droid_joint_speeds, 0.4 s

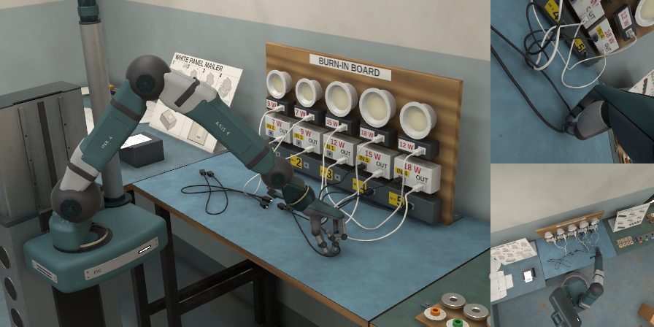R joints -45 29 108 3 -22, 477 412 15, 21 -11 -97, 47 88 1, 0, tips 15 38 124, 16 55 125, 6 44 74. Torso joints 473. Base. Camera 1330 -669 802, -67 64 -38, 71 71 -5

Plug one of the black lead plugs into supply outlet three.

[0.13, 0.13, -0.22, 0.10, 0.01, 1.00, 0.000, 0.000, 0.000, 0.000, 0.000, 0.000, 0.000, 0.000, 0.000, 0.000, 0.000, 0.000, 0.000]
